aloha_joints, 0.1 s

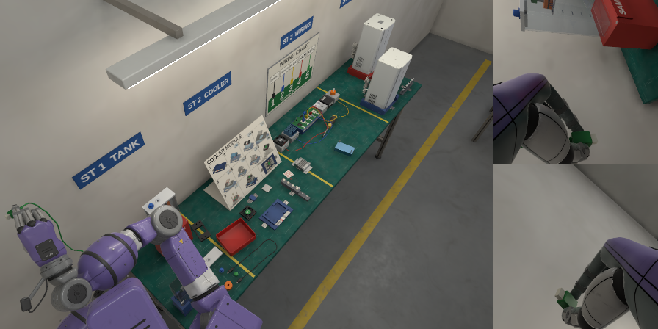R joints 140 29 -75 109 -10 -102 74, 514 -127 794, 93 -37 0, -8 -19 98, 4, tips 15 33 124, 16 60 126, 7 45 63, -10 43 57. L joints 112 4 -89 98 38 -66 11, 524 -179 313, 72 15 -68, -20 98 1, 4, tips 15 -32 124, 18 -58 125, 6 -44 63, -10 -42 56. Torso joints 464. Base. Camera -129 2 1454, 28 -57 -78, -90 -44 -1
[1.957, 0.070, -1.554, 1.718, 0.655, -1.151, 0.185, 0.04, 0.015, -0.032, 0.124, 0.018, -0.058, 0.125, 0.006, -0.044, 0.063, -0.010, -0.042, 0.056, 2.437, 0.505, -1.313, 1.904, -0.180, -1.779, 1.287, 0.05, 0.015, 0.033, 0.124, 0.016, 0.060, 0.126, 0.007, 0.045, 0.063, -0.010, 0.043, 0.057, 0.464, 0.000, 0.000, 0.000]

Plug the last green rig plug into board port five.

[1.957, 0.070, -1.554, 1.718, 0.655, -1.151, 0.185, 0.00, 0.018, -0.048, 0.119, 0.019, -0.041, 0.119, 0.006, -0.045, 0.062, -0.010, -0.043, 0.055, 2.437, 0.505, -1.313, 1.904, -0.180, -1.779, 1.287, 0.00, 0.015, 0.041, 0.122, 0.017, 0.051, 0.123, 0.007, 0.045, 0.064, -0.010, 0.043, 0.057, 0.464, 0.000, 0.000, 0.000]
